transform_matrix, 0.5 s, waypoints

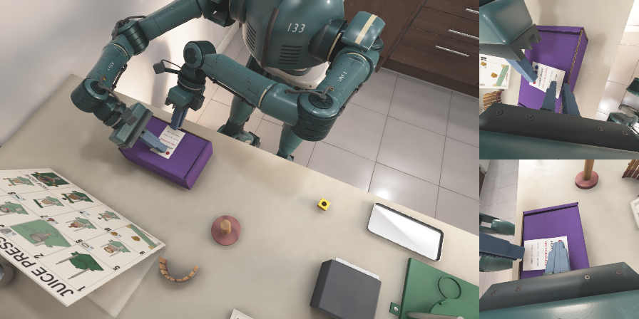R 532 -89 945, -15 66 -74, 98 22 0, 0. L 452 -99 955, 52 -12 -85, -85 -12 -50, 12. Base. Camera 714 274 1604, -37 -23 -90, -56 83 2
right matrix: -0.163 0.975 -0.149 0.532 0.722 0.220 0.656 -0.089 0.672 -0.001 -0.740 0.945; gripper: 0.000
left matrix: 0.044 -0.855 0.517 0.452 -0.986 -0.121 -0.116 -0.099 0.162 -0.504 -0.848 0.955; gripper: 0.012
base: 0.000 0.000 0.000

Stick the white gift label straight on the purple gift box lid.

right matrix: -0.156 0.975 -0.155 0.532 0.731 0.220 0.646 -0.090 0.665 -0.012 -0.747 0.938
left matrix: 0.044 -0.856 0.516 0.412 -0.986 -0.120 -0.115 -0.073 0.160 -0.504 -0.849 0.991; gripper: 0.049
